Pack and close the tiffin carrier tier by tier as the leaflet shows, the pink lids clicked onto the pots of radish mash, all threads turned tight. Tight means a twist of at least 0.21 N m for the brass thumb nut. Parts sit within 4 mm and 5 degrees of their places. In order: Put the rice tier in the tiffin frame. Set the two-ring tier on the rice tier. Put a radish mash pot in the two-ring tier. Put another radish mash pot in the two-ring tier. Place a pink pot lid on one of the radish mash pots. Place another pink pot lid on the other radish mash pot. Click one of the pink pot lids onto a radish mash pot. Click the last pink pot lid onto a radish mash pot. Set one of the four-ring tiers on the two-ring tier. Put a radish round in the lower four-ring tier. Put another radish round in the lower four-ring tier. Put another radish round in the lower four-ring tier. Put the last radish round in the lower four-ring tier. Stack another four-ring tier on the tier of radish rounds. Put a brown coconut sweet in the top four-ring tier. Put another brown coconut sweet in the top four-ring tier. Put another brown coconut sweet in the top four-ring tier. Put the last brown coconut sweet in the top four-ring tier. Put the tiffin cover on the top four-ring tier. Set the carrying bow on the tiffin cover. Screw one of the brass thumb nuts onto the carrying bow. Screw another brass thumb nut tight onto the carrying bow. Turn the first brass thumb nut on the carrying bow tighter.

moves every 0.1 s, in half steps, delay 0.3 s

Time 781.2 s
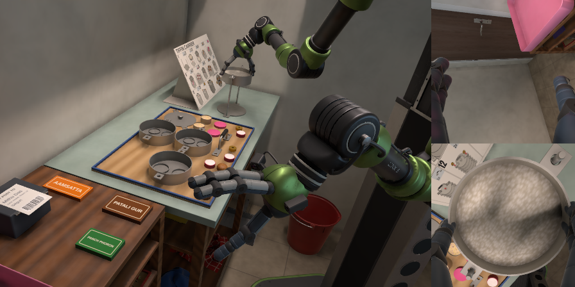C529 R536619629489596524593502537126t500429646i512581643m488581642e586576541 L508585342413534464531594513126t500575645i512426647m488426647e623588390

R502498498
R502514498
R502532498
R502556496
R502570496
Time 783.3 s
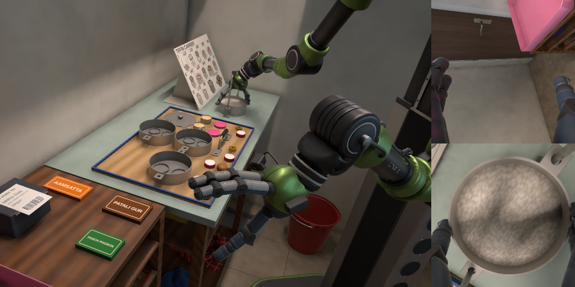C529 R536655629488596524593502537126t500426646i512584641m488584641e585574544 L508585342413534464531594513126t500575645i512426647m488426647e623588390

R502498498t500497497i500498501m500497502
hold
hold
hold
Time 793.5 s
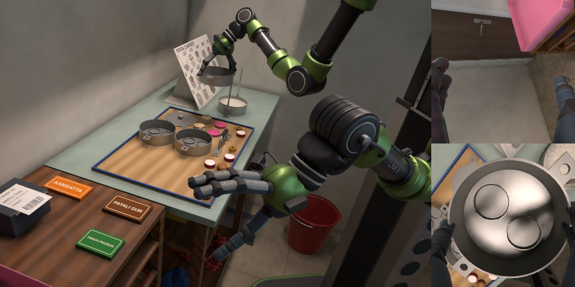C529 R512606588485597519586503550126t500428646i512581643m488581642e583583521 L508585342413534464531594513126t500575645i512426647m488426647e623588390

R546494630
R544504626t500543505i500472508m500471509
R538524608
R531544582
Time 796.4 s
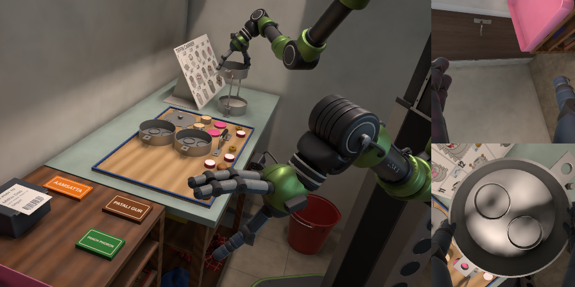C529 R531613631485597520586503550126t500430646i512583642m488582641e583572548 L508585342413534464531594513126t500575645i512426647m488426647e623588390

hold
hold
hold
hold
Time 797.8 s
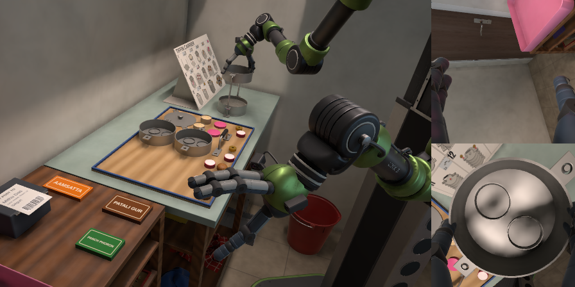C529 R536616629485597520586503550126t500430646i512583642m488582641e586574545 L508585342413534464531594513126t500575645i512426647m488426647e623588390

R502506498
hold
hold
hold
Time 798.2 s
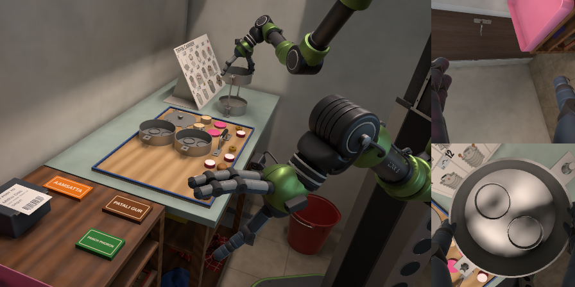C529 R536618629485597521586503550126t500430646i512583642m488582641e586574545 L508585342413534464531594513126t500575645i512426647m488426647e623588390

R504512498i500475509m500469510
R504530498
R504552498
R502564498
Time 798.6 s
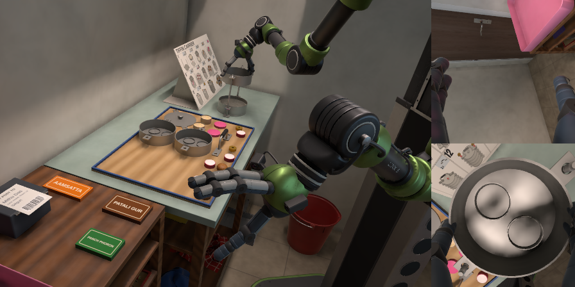C529 R536619629485597521586503550126t500430646i512583642m488582641e586574544 L508585342413534464531594513126t500575645i512426647m488426647e623588390

R502574498
R502576498
R504574498
R504568498
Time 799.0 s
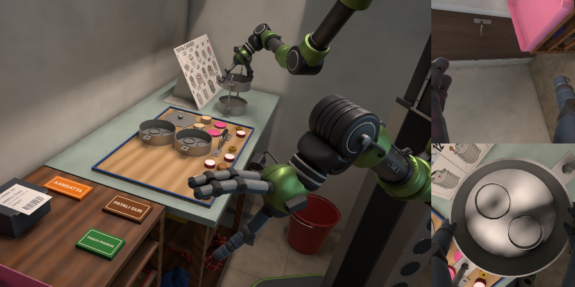C529 R536627629485597520586503550126t500430647i512583642m488583641e586574544 L508585342413534464531594513126t500575645i512426647m488426647e623588390

R504552498
R502536498t500532505i500482507m500476509
Rt500511503i500494503m500492504
R502506498t500499500i500501500m500501500
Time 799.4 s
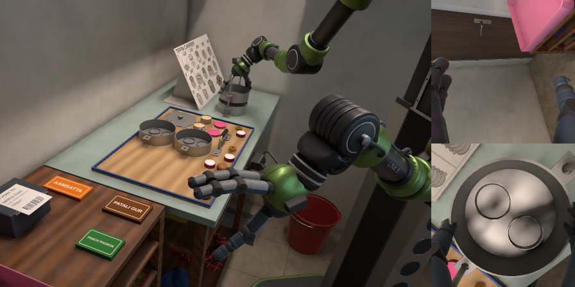C529 R536641629485597520586503550126t500430647i512583642m488583641e586574545 L508585342413534464531594513126t500575645i512426647m488426647e623588390

Rt500498500i500502499m500501499
Rt500497500i500502498m500502498
Rt500497499i500503497m500503497
Rt500484490i500508493m500510493
Rt500483489i500505496m500508495
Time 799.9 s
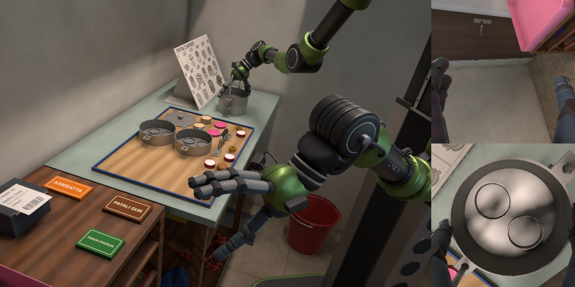C529 R536645629485597521586503550126t500426646i512586640m488586640e585573546 L508585342413534464531594513126t500575645i512426647m488426647e623588390

Rt500489493i500501499m500503498
Rt500497498i500497502m500497502
Rm500494504
hold
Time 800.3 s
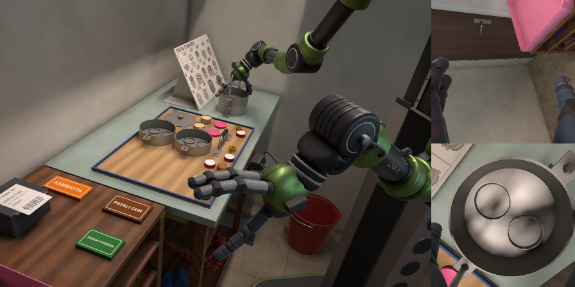C529 R536645629485597521586503550126t500412637i512592635m488594634e585573546 L508585342413534464531594513126t500575645i512426647m488426647e623588390

hold
Ri500499501
hold
hold
R502480498
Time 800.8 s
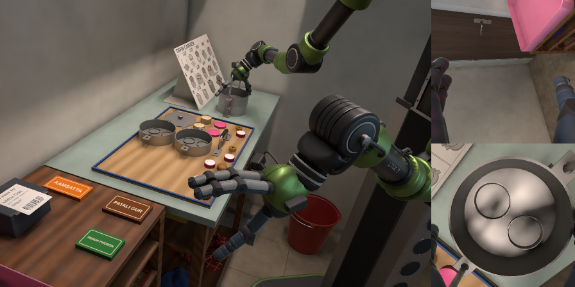C529 R536645629485597521586503550126t500411637i512589637m488589637e585573546 L508585342413534464531594513126t500575645i512426647m488426647e623588390

R502460498
R500432494
R493410486498498498500t500504503i500495503m500495503
R482394469496500496500t500505504i500494504m500494504
R469390450494500494500t500509506i500491506m500491506
R460392436492500494500t500506504i500496503m500496503
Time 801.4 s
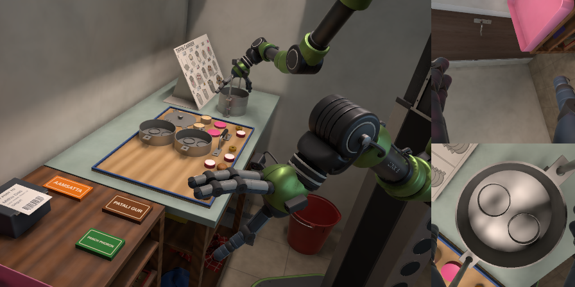C529 R536640629485597521587503550126t500411637i512588638m488588638e586574545 L508585342413534464531594513126t500575645i512426647m488426647e623588390

R456394431490500495500t500510505i500492504m500492504
R453404425488500493500t500506503
R449418417487500491500t500509502i500491503m500491503
R442446407487500491500t500511501i500490502m500490502
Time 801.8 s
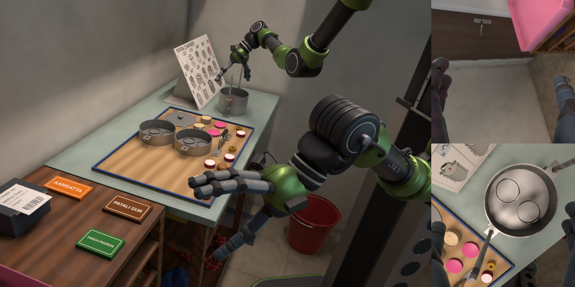C529 R531622622487598518586502550126t500419642i512581643m488581643e584576541 L508585342413534464531594513126t500575645i512426647m488426647e623588390

R436476400485500491500i500488501m500488501
R434506398485500491500t500506501i500496501m500496501
R438532404485500491500t500509502i500493502m500493502
R451564423490500493500t500503500i500497500m500497500
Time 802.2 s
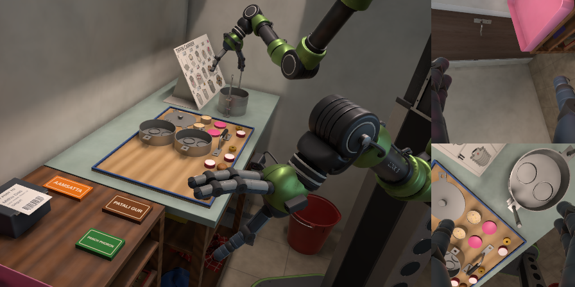C529 R522608609492599512587501550125t500429645i512571646m488571646e580577537 L508585342413534464531594513126t500575645i512426647m488426647e623588390

R466594442492500494500t500509499i500490499m500490499
R478614461t500508499i500491499m500491499
R484624471496500498500t500510499i500490499m500490499
R489620479t500511500i500488500m500488500
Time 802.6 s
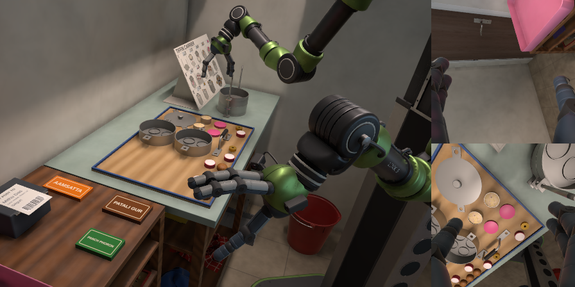C529 R511612593498600504587500550106t500439647i512562648m488562648e577578531 L508585342413534464531594513126t500575645i512426647m488426647e623588390

R491610481498500500500t500511500i500488500m500488500
R495588484t500512500i500488500m500488500
R497564488t500504500i500497500m500497500
R500536492500500500500t500513498i500489499m500489499
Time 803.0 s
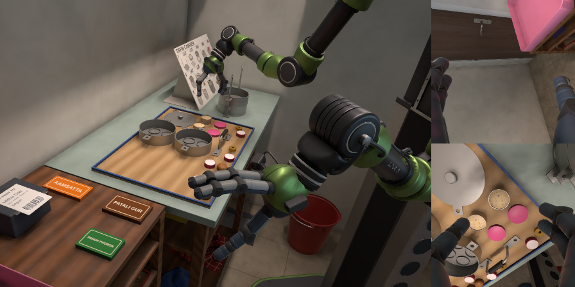C529 R508633587500600501587500550083t500450646i512550646m488550646e577580528 L508585342413534464531594513126t500575645i512426647m488426647e623588390

Rt500503500i500497500m500497500
Ri500499500m500499500
Rt500499501i500499501m500499501
Ri500498500m500498500
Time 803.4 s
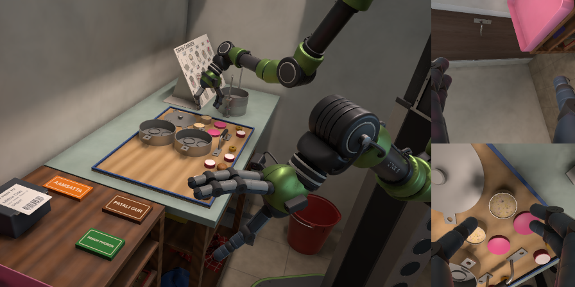C529 R507645585500600500587500550065t500459646i512541647m488541647e576580527 L508585342413534464531594513126t500575645i512426647m488426647e623588390

Ri500498500m500498500
R502506500
R502522500
R502540502
R502554502
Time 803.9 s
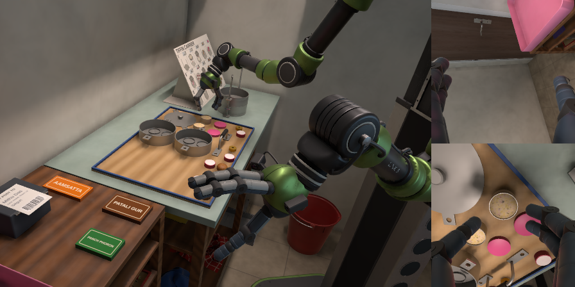C529 R507646585500600500587500550055t500463646i512536647m488536647e576580527 L508585342413534464531594513126t500575645i512426647m488426647e623588390

R502552502
R502542500
R502526498
R502512498
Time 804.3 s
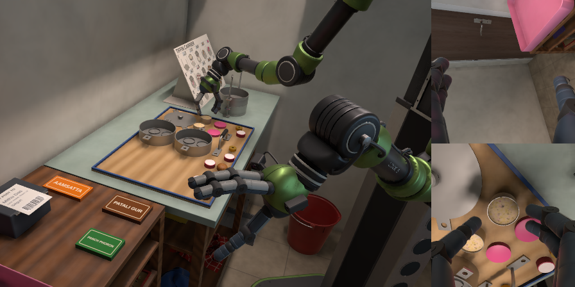C529 R507652585501600500587500550055t500464646i512536647m488536647e575579529 L508585342413534464531594513126t500575645i512426647m488426647e623588390

hold
hold
Rt500509500i500492500m500492500
Rt500502500i500499500m500499500
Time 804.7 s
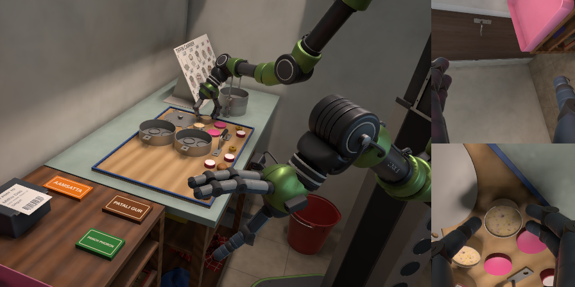C529 R507658585500600500587500550055t500464646i512536647m488536647e574578530 L508585342413534464531594513126t500575645i512426647m488426647e623588390

Rt500506498i500495499m500495499
Rt500506500i500495500m500495500
Rt500505500i500495500m500495500
Rt500499500i500496500m500501500
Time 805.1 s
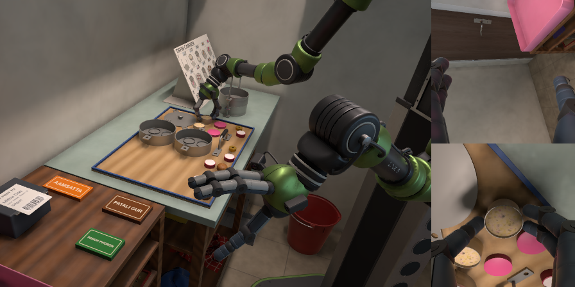C529 R506658585500600500587500550048t500468646i512533647m488533647e574578530 L508585342413534464531594513126t500575645i512426647m488426647e623588390

Rt500504498i500498499m500497499
Rt500510497i500494498m500493498
Rt500514496i500491498m500490498
hold
Rt500512497i500490498m500490498
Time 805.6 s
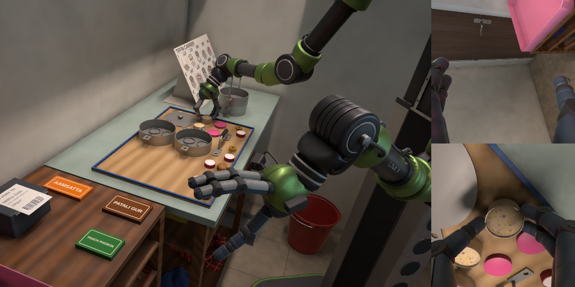C529 R507658585500600500587500550042t500471645i512529646m488530646e574578530 L508585342413534464531594513126t500575645i512426647m488426647e623588390

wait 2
R502480500
R504460502500502500500
R511430509502506498500
R519406519502510496500
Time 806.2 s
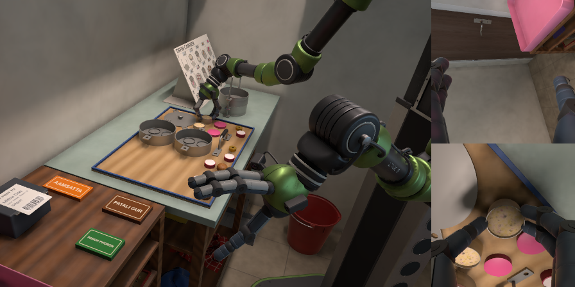C529 R506658585500600500587500550040t500472644i512529646m488530646e574578530 L508585342413534464531594513126t500575645i512426647m488426647e623588390

R528388528502514494500
R534378536504518492500
R536374540503520490500
R537372542501520490500
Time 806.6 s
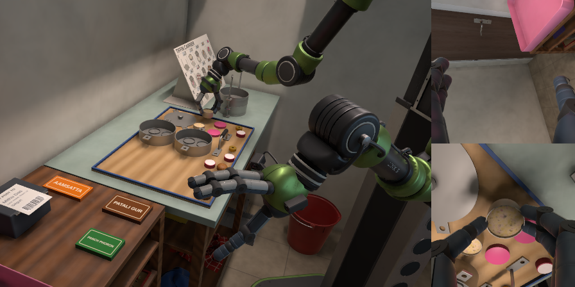C529 R508649587501600501588499548040t500472644i512529646m488530646e576579528 L508585342413534464531594513126t500575645i512426647m488426647e623588390

R539372546501522490500
R543376550501524488500
R549390557501528486500
R556404565501532484500
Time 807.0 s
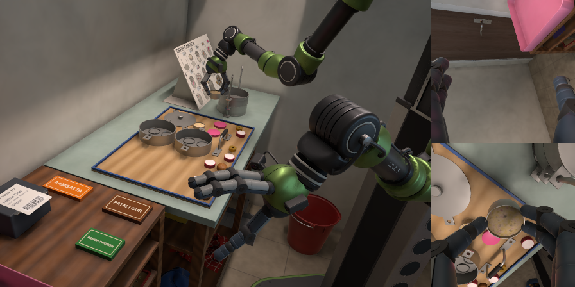C529 R513628593506600502592494538040t500472644i512529646m488530646e577579530 L508585342413534464531594513126t500575645i512426647m488426647e623588390

R565432574501536480500
R569460582501538480500
R569492582501538480500
R565522576499534482500
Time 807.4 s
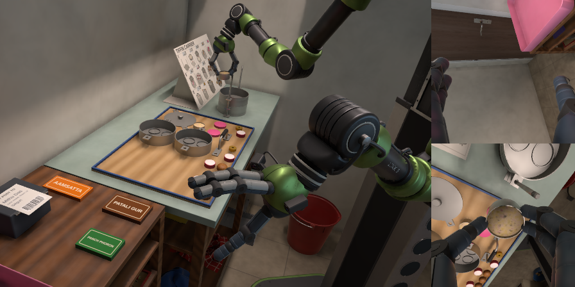C529 R521609603514599501596487523040t500472644i512529646m488530646e576576537 L508585342413534464531594513126t500575645i512426647m488426647e623588390

R556558565499530484500
R549588555499526486500
R541604546499522488500
R536604540499518490500
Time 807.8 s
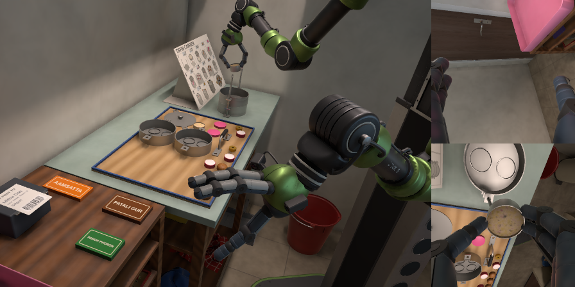C529 R532606617525597496597476502040t500472644i512529646m488530646e575571546 L508585342413534464531594513126t500575645i512426647m488426647e623588390

R530584530500514494500
R521562521500510496500
R513534511
hold
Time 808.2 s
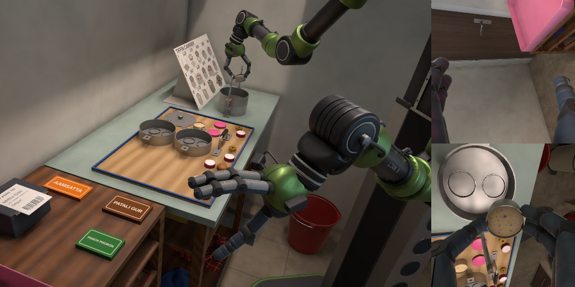C529 R540622625531595490594468489040t500472644i512529646m488530646e576568550 L508585342413534464531594513126t500575645i512426647m488426647e623588390

hold
hold
hold
R502512498
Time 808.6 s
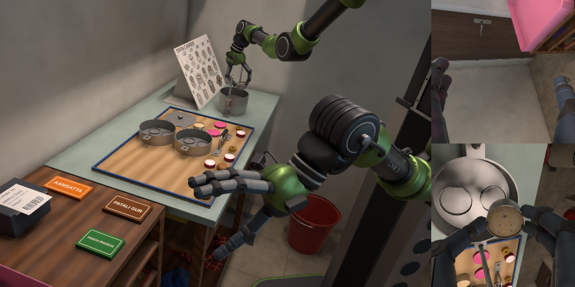C529 R542630628533594488593466485040t500472644i512529646m488530646e576566553 L508585342413534464531594513126t500575645i512426647m488426647e623588390

R502528498502500500500
R502546498
R500558498
R500554498
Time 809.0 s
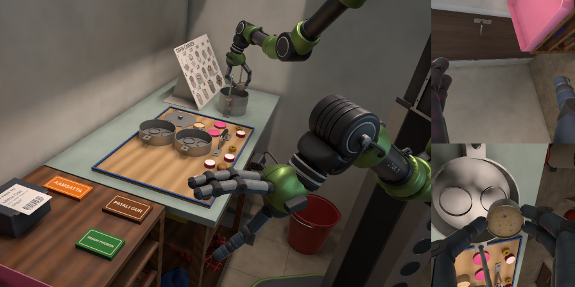C529 R542631628533594489593466485040t500472644i512529646m488530646e576566553 L508585342413534464531594513126t500575645i512426647m488426647e623588390

R502544498
R502530500
R504520500t500508499i500492499m500492499
Rt500503500i500497500m500497500
